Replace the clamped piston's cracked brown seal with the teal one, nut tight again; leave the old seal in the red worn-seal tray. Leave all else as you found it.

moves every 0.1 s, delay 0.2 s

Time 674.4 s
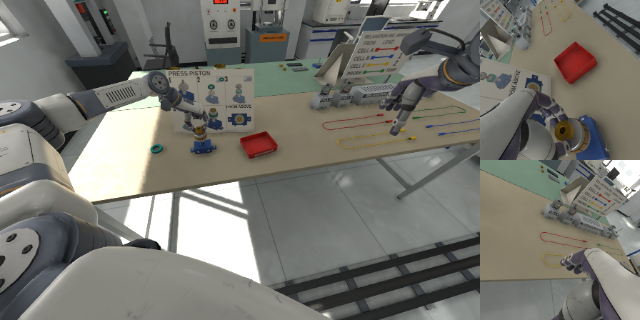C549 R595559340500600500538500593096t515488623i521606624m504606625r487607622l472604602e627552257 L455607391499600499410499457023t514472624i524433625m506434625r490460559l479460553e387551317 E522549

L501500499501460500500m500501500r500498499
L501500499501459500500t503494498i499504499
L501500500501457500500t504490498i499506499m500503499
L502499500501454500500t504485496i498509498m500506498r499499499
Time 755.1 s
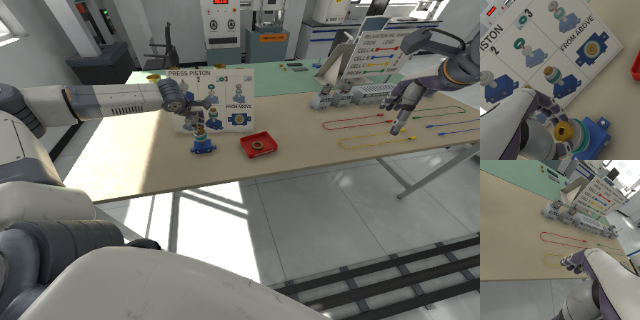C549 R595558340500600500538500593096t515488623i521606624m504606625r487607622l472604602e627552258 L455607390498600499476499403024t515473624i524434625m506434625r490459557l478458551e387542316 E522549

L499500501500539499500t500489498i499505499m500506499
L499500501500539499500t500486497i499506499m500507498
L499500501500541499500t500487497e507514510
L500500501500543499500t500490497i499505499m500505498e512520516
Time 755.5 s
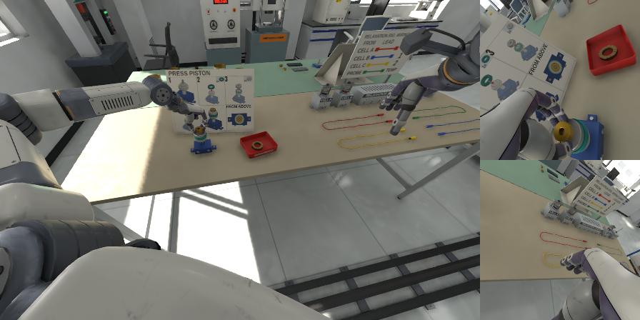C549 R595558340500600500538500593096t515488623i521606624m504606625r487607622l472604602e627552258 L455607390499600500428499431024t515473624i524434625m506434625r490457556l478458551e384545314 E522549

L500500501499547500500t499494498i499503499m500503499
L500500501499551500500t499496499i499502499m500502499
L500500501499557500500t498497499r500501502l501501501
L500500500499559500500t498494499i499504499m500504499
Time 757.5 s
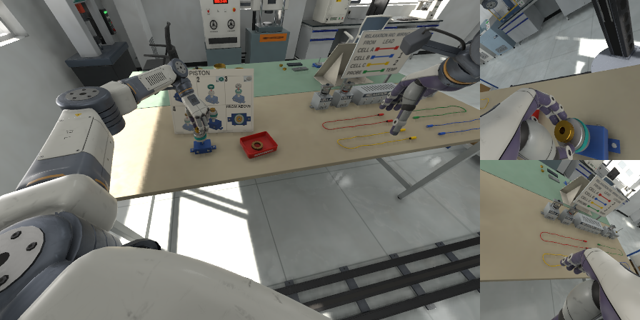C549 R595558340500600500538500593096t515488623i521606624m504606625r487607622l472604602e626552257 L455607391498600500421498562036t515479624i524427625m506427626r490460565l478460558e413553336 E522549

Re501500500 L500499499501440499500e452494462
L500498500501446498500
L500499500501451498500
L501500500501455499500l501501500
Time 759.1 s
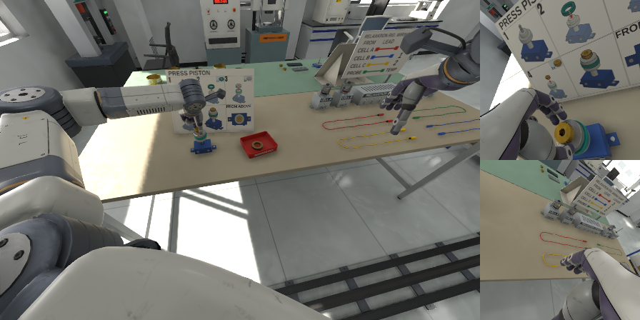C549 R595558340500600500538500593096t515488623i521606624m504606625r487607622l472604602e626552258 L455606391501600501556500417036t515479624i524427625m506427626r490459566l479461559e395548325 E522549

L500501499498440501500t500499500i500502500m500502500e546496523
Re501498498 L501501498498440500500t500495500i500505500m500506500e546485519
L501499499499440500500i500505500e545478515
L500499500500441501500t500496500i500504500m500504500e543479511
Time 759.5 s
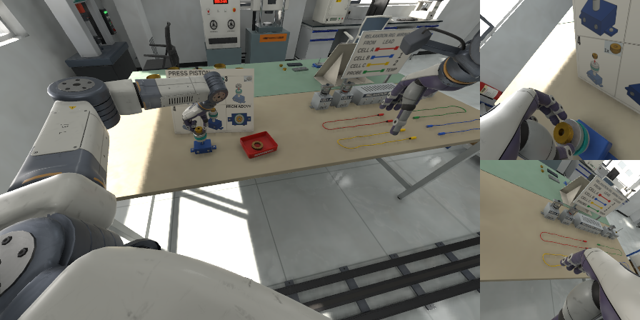C549 R595558340500600500538500593096t515488623i521606624m504606625r487607622l472604602e626552258 L454607391500600500599500485035t515478624i524429625m506428626r490459566l479461559e413547336 E522549

L500499500500440501500t500496499i499503499m500503499e539489509
L500498501500469500500t501485496i499507498m500507497r500500498l500499498
L500499501499514499500t503475492i498511497m500512495r500500497l500500497e498487497
L500499500499547499500i498511497l501500497
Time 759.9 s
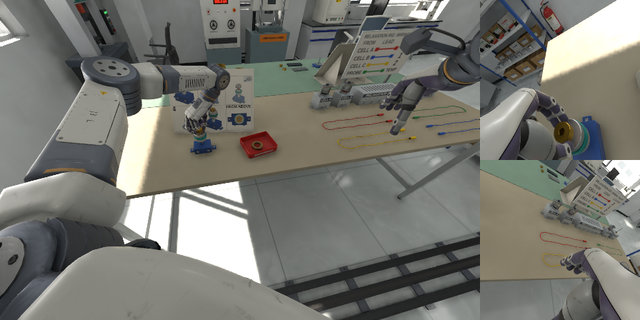C549 R595558340500600500538500593096t515488623i521606624m504606625r487607622l472604602e626551257 L454607391499600501579501561026t515474624i524434625m506433625r490459566l479461559e430540341 E522549

L499499499500558500500i498511497m500513495r500500497l501500498
L499500500500560500500t502480494i499510497m500511496r500500497l501499498
L499500500500560500500t501482495i499508498m500509497l500500498
L500500500500560500500t500485496i499506498m500507497r499500497l500500498
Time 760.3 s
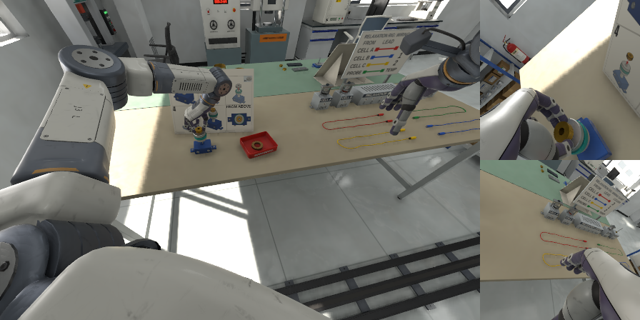C549 R595558340500600500538500593096t515488623i521606624m504606625r487607622l472604602e626551257 L454607391500600500600500505023t516473624i523435625m506434625r491460562l479461556e425535339 E522549

L500500500500560500500t500488497i499505499m500506498l500500498e451508477
L500500500500559500500t500491497i500503499m500505498r500499497l500499498
L499500500500559500500t499492498m500504498
L500500500500558499500t499493499m500504499r500499498l500499499
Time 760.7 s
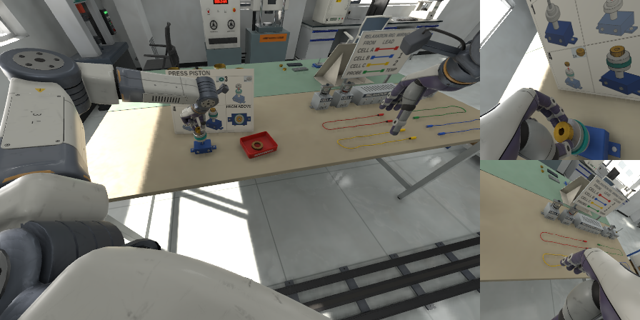C549 R595558340500600500538500593096t515488623i521606624m504606625r487607622l472604602e627551257 L455607391499600500570500428024t515473624i523435625m506434625r490460559l479460553e408534331 E522549

L500500500500558499500t500489498i499504499m500506498r499499499l500499499
L499500500500554499500t500484496i499507499m499508497
L499500500500547499500t500485496r500498499l500499499
L499500501500541499500t500488496i499506498
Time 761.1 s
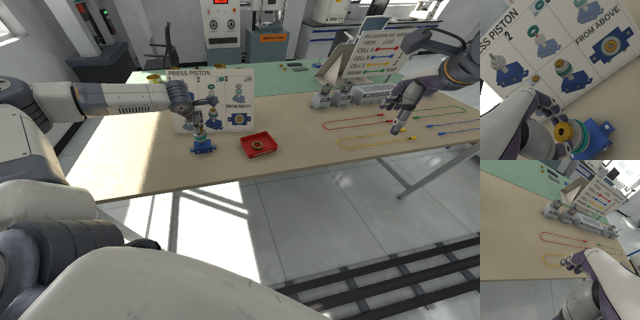C549 R595558340500600500538500593096t515488623i521606624m504606625r487607622l472604602e627551257 L455607390499600500496500400024t515473624i524434625m506434625r490458557l478459551e390540319 E522549

L499500501500539499500t500491497i499505498m500506498
L499500501499538499500t499493498i499503499m501504499
L499500501499538499500t499491498i499504499m501505498
L499500501499539499500t500485496i499508498m500508497e507511510
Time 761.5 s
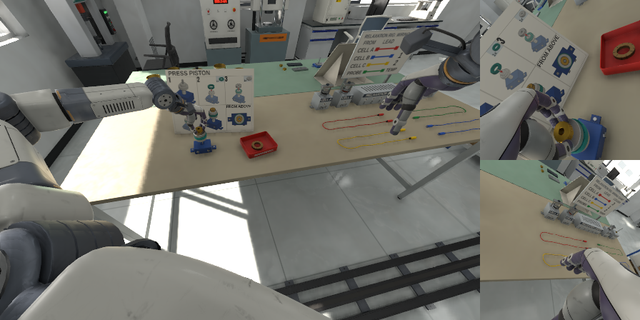C549 R595558340500600500538500593096t515488623i521606624m504606625r487607622l472604602e627551257 L455607390499600500441499419024t515473624i524434625m505434625r490457556l478458551e383544313 E522549

L500500501500542499500t500484496m500509497e510517513
L500500501499545499500
L500500501499550499500t499486496
L500500501498555500500t499487497i499507498m500508497
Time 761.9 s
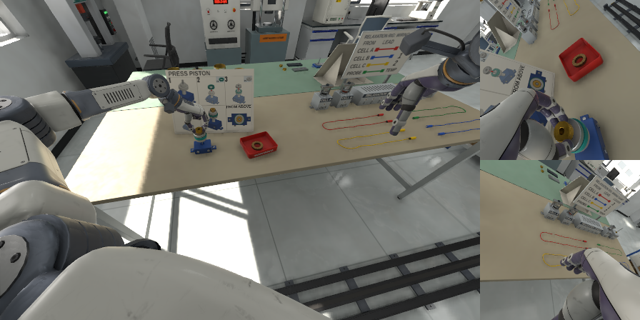C549 R595558340500600500538500593096t515488623i521606624m504606625r487607622l472604602e627552257 L455607390499600501410499456023t515473624i524434625m506434625r490457556l478458551e386548316 E522549

L500500501499559500500t499489497
L500500501498559500500t499491498i499505499m500506498
L500500500498560500500t500496499i499502499m500503499
L500500500498558500500t500501500i500499500m500499500
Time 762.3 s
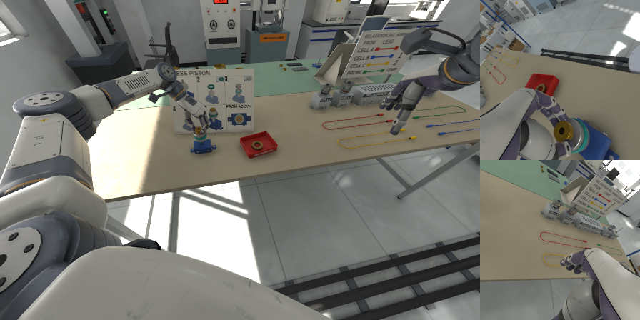C549 R595558340500600500538500593096t515488623i521606624m504606625r487607622l472604602e626551257 L454607391499600502408499540024t515472624i524434625m507434625r490457556l478458551e399551328 E522549

L501500500498541500500t500503500i500498500m500498500
L501499500498519501500t500505500i500496500m500496500
L500500499i500496500m500496500
Lm500496500r500501501l500501501
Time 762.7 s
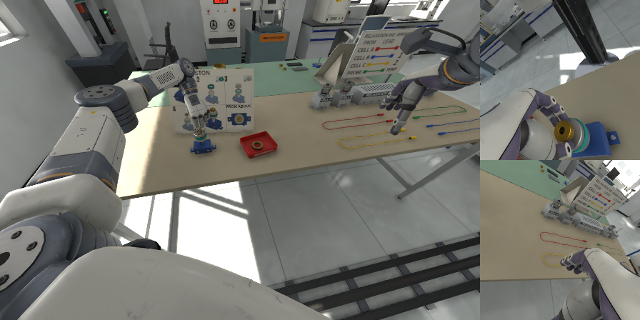C549 R595558340500600500538500593096t515488623i521606624m504606625r487607622l472604602e626551257 L454607391500600501452500588029t515475624i524432625m506431626r490457556l478458551e420553338 E522549

L500500499500500500500m500498500r500500503
L501500500t500501500r500502506l501502505
Li499499500r500501503l501501504
Lr500503504l501501506
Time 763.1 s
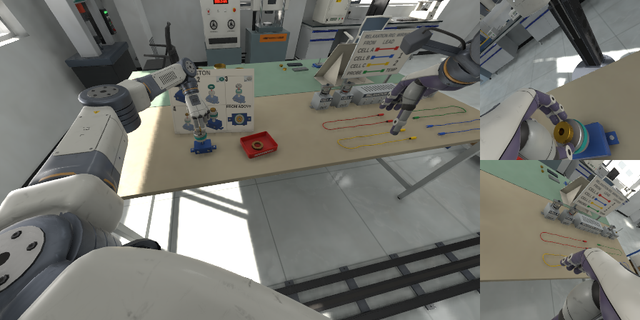C549 R595558340500600500538500593096t515488623i521606624m504606625r487607622l472604602e627551257 L455607390500600500454500589035t515478624i524428625m507427626r490457558l478459552e422553339 E522549

L500500500500498500500t500501500r500502504
L500500500500482500500l500501503e483497494
L499500500500461500500
L498500500500448500500r500499501l500500501
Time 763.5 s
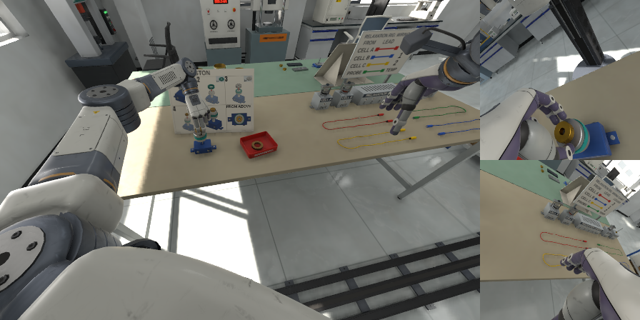C549 R595558340500600500538500593096t515488623i521606624m504606625r487607622l472604602e627551257 L455607391499600500451499587037t515479624i524427625m507427626r490461564l479461558e421553339 E522549

L498500499500444499500r500499501e444499470
L500499499501444499500
L501499499501443499500
L501499500501445499500
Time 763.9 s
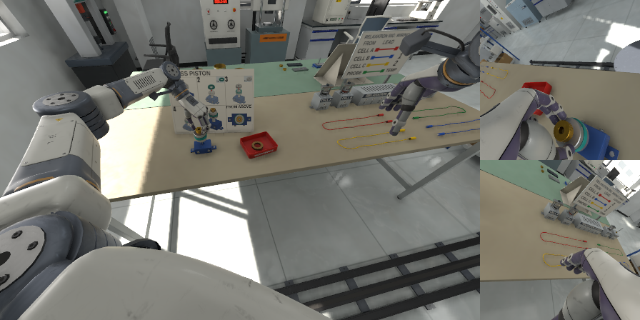C549 R595559340500600500538500593096t515488623i521606624m504606625r487607622l472604602e627552257 L455608391499600500406499535037t515479624i523427625m507427626r490460565l479461559e405553331 E522549

L500499500501448499500
L500500500501452499500
L500500499501457499500
L501500499501459499500
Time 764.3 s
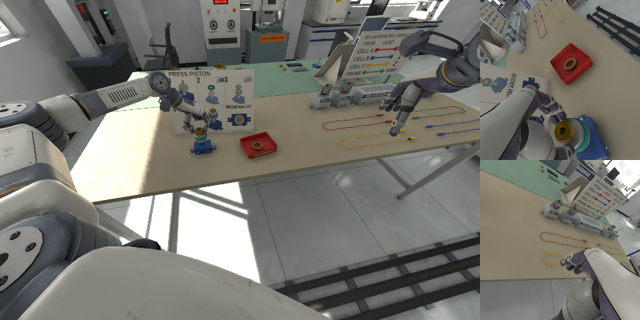C549 R595559340500600500538500593096t515488623i521606624m504606625r487607622l472604602e627552257 L454608391498600500408498462037t515479624i523427625m507427626r490460566l479461560e388552318 E522549

L501499500501460499500
L501500500500460499500
L500500500500459500500e505496504
L500500501500455500500
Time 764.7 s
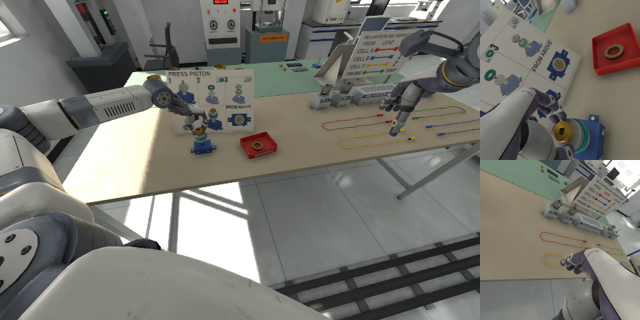C549 R595559340500600500538500593096t515488623i521606624m504606625r487607622l472604602e627552257 L455608390500600500444500417037t515479624i523427625m507427626r490460566l479461560e383551313 E522549

L500499501501450500500
L501500501500446501500
L501500500500444501500t500498500i500503500m500504499
L501500501500443501500t500496500i500504500m500506499
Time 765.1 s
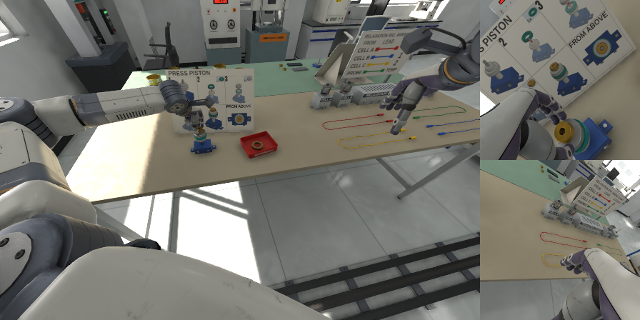C549 R595558340500600500538500593096t515488623i521606624m504606625r487607622l472604602e627551257 L455607391501600500505500400037t515479624i523427625m507427626r490460566l479461560e386549316 E522549

L500501500500443501500i500504500m500505500e543498532
L500501500499444501500t500497500i500504500m500503500
L500500500499447501500t500497500
L500500499499479501500t501493499m500503499
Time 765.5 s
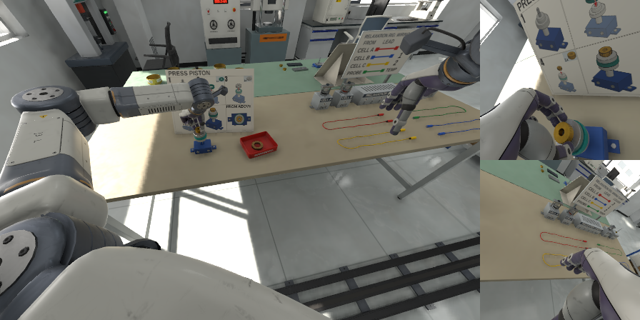C549 R595558340500600500538500593096t515488623i521606624m504606625r487607622l472604602e627551257 L455607391501600501574500433029t515476624i523431625m507432625r490460566l479461560e400549329 E522549

L500501499499521501500t502480494i499508497m499509496r500500498l500500498e486496492
L499500499499548500500t503469488i498514495m499516493r500500497l501500497
L498500499499555500500t502472489
L498500500500556500500t501472490m500516494r500500497l501499497
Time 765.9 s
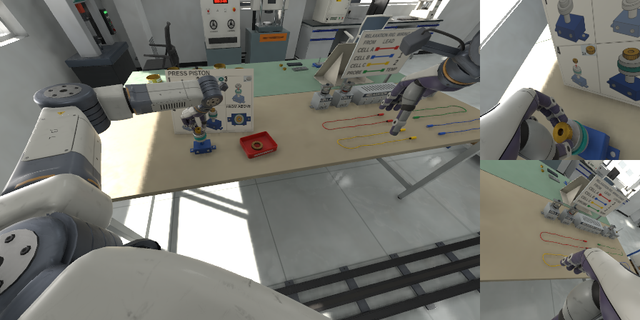C550 R595559340500600500538500593096t515488623i521606624m504606625r487607622l472604602e626552257 L455607391500600500580500441023t516472624i523435624m506434624r490460564l479461558e406550332 E522549

L499500500500556500500t499474491i499512497m500514495r500500497e461500467
L499500500500555500500t498477492i499510497m500512496l500500498
L499500500500553499500t498481494i499508498m499509497r500500497l500500498
L498500500500549499500t497487496i499505499m499507498l500500498
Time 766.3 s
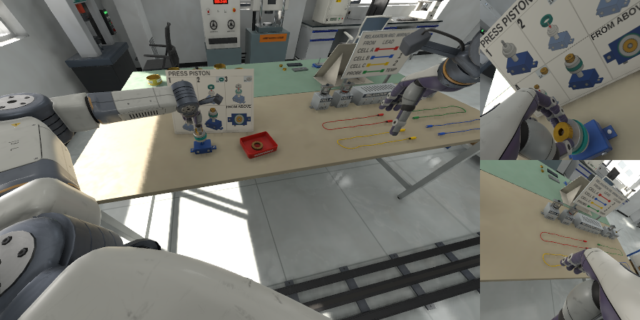C549 R595558340500600500538500593096t515488623i521606624m504606625r487607622l472604602e627552257 L455607391499600500515500401023t517472624i524435624m507434625r491460561l479460555e391549322 E522549

L498500501500544499500t497491498i500503500m500505499r499499497l500499498
L498500501500541499500t497493498i500503499l500499498
L498500501500541499500t497485496i499506498m500509497
L498500501500540499500t499478493i498509497m499512495r500498499l500499499
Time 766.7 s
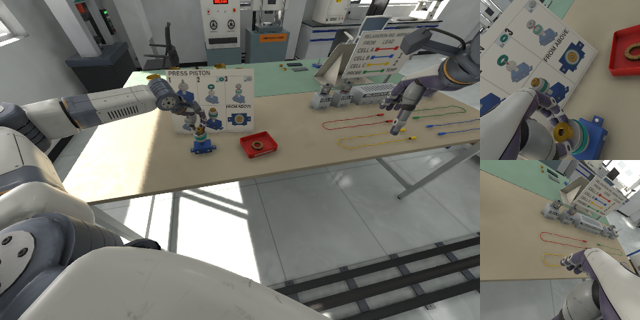C549 R595558340500600500538500593096t515488623i521606624m504606625r487607622l472604602e627551257 L455607390499600500451499413024t516473624i524435625m506434625r490459558l479459552e383550314 E522549

L499500501500541500500t499475491i498511497m499514494
L499500502500544500500t499474491i499512497m500514494
L499500502500549499500t499473490i499514496m500516494
L499500502499552499500t498474491i498513496
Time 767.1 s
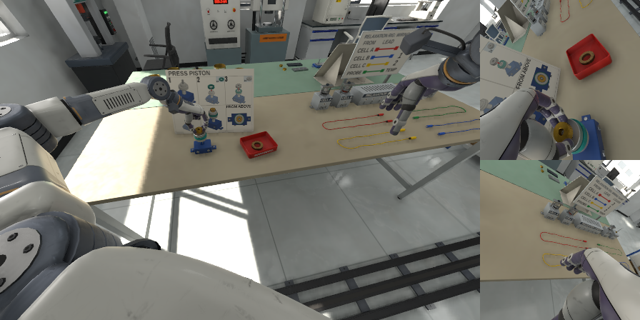C549 R595558340500600500538500593096t515488623i521606624m504606625r487607622l472604602e627551258 L455607390499600500416499446023t516472624i523435625m506434625r490458556l478458551e384552315 E522549

L499501502499555499500t497476492i498511497m499514495
L500501502499557500500t495479493i498510497m500512496
L500501501499558500500t493483494i499509497m500510496e554498535
L500501501499558500500t490486496i499507498m501509497
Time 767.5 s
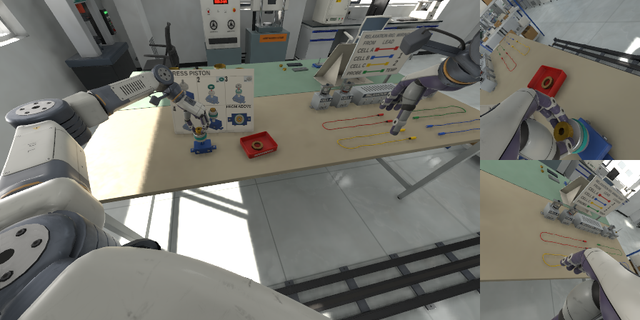C549 R595558340500600500538500593096t515488623i521606624m504606625r487607622l472604602e627551258 L455607390499600500401499514022t519471624i524435625m506435625r490457556l478458551e395555325 E522549

L501500501499556500500t488488496m501508497
L501500500499539500500t488487496i499508498m501510497
L500500499499518500500m501508497
hold
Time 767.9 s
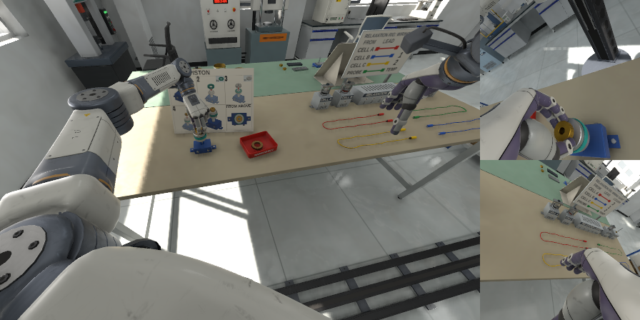C549 R595558340500600500538500593096t515488623i521606624m504606625r487607622l472604602e626551257 L454607391500600501446500584023t517473624i524434625m506435625r490457556l478458551e416554337 E522549

Lt496486496m501506498
Lt496487496i499507498
Lt498492498i499504499m500503499
Lt500499500i500501500m500501500
Lt500502500i500498500m500498500
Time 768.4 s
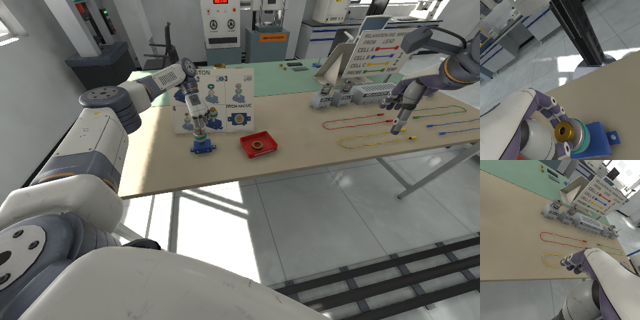C549 R595558340500600500538500593096t515488623i521606624m504606625r487607622l472604602e626551257 L455607391500600500453500588023t514473624i524434625m506436625r490457556l478458551e421554339 E522549

L499500500t500503500i500496500m500496500
Lt500507500i500492500m500491500r500501501l500501501
Li500494500m500491499r500501504l500500503
Lt501504500m500494500l500501504
Lt501501500m500499500r500501507
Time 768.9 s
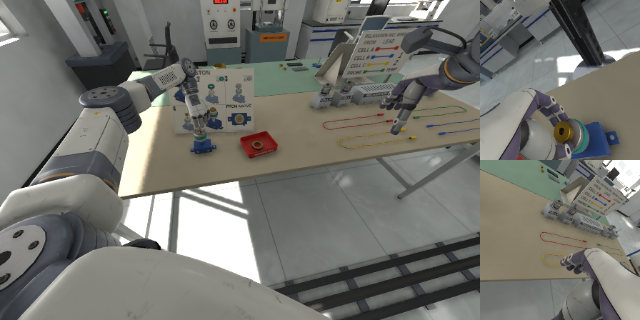C549 R595558340500600500538500593096t515488623i521606624m504606625r487607622l472604602e627551257 L455607391500600500453500588032t514477624i524429625m506430626r490458556l478459551e422554339 E522549

L500494500t501508500i499492500m500493500l501502504
L500480500500497500500t500515500i499485500m500486500r500501504e496488499
L500466499500493500500t500513500r500500502l501501503e492481497
L500456497500487500500
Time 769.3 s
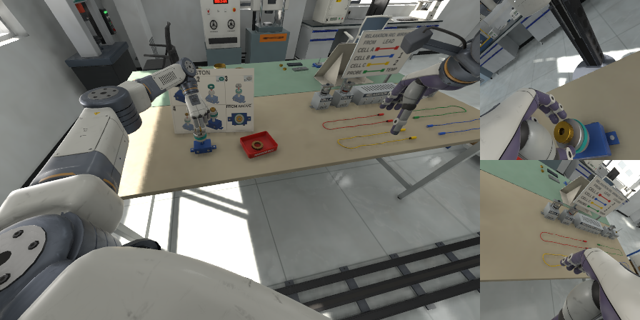C549 R595558340500600500538500593096t515488623i521606624m504606625r487607622l472604602e627551257 L455606391500600500453500588044t515483624i524424625m506424625r490459564l478460556e422554339 E522549

L500455491500482500500
L500456483500480500500l500500501
L498463473500480500500
L498471464500479500500
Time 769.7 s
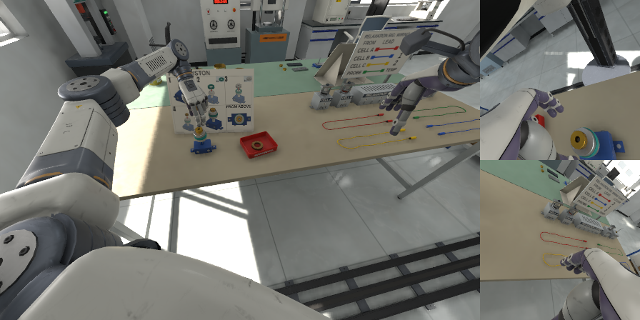C549 R595558340500600500538500593096t515488623i521606624m504606625r487607622l472604602e626552257 L455590389500600500439500580069t515495624i523411625m506411625r490460566l479461559e415547337 E522549

L498481459500479499500
L498490462500480499500e456501465
L498496470499483499500
L500500484499490499500
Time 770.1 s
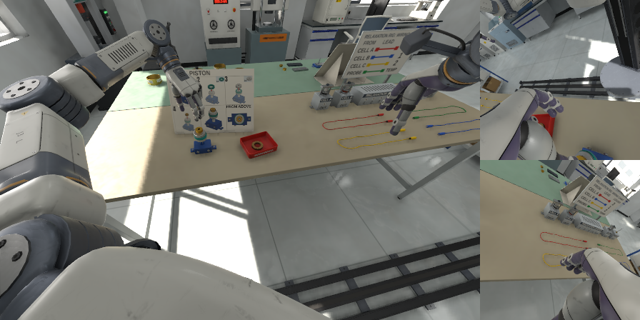C549 R595558340500600500538500593096t515488623i521606624m504606625r487607622l472604602e627552257 L454578376499600501419499559070t515496624i523411625m506411625r490459566l479461560e397545326 E522549

hold
hold
hold
hold
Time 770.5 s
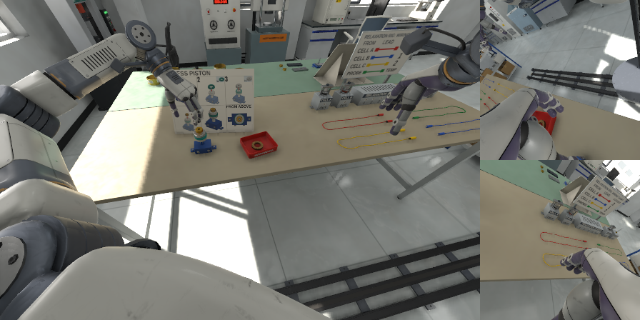C549 R595558340500600500538500593096t515488623i521606624m504606625r487607622l472604602e627552257 L454577368500600500411500545070t515496624i523411625m506411625r490459566l479461560e388545318 E522549

hold
hold
hold
hold
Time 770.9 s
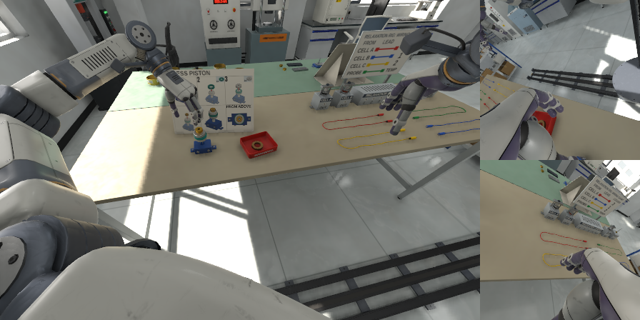C549 R595558340500600500538500593096t515488623i521606624m504606625r487607622l472604602e627551257 L454577368500600500411500545070t515496624i523411625m506411625r490459566l479461560e388545318 E522549

hold
hold
hold
hold
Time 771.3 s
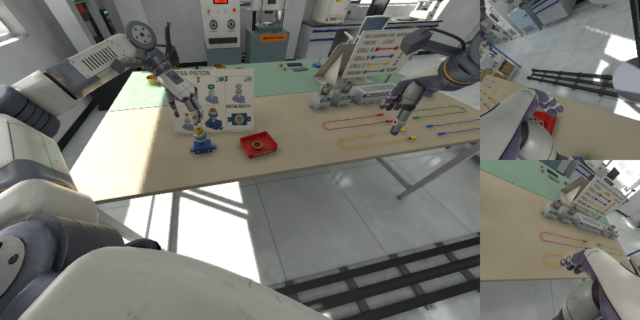C549 R595558340500600500538500593096t515488623i521606624m504606625r487607622l472604602e627551257 L454577368500600500411500545070t515496624i523411625m506411625r490459566l479461560e388545318 E522549

hold
hold
hold
hold
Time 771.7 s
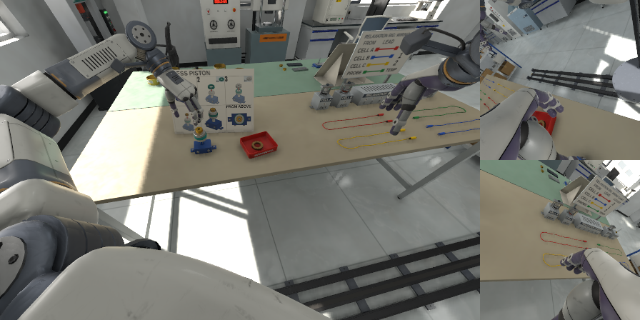C549 R595558340500600500538500593096t515488623i521606624m504606625r487607622l472604602e627551257 L454577368500600500411500545070t515496624i523411625m506411625r490459566l479461560e388545318 E522549

done
